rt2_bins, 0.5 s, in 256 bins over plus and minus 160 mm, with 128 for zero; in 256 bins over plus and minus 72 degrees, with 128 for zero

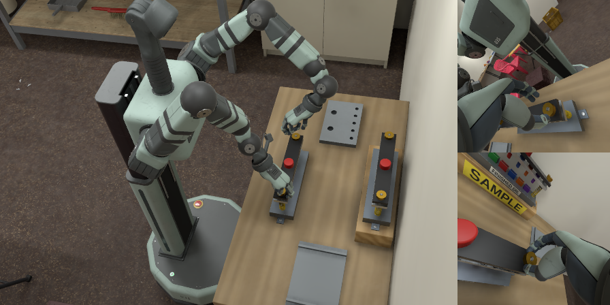R 437 -114 130, 1 1 -100, 91 -42 0, 23, tips 7 24 103, 20 54 104, 8 66 106, -8 36 47. L 436 108 166, 0 0 -100, 88 48 0, 37, tips 13 -14 104, 20 -64 105, 5 -64 105, -8 -34 55. Base. Camera 685 -955 1461, -27 56 -78, 95 28 -13

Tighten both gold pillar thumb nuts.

0 128 127 128 128 128 128 172 117 104 137 129 137 131 131 148 135 128 128 128 128 128 128 128 128 128 111 128 131 128 128 124 128 128 124 128 128 128 128 128 128 128
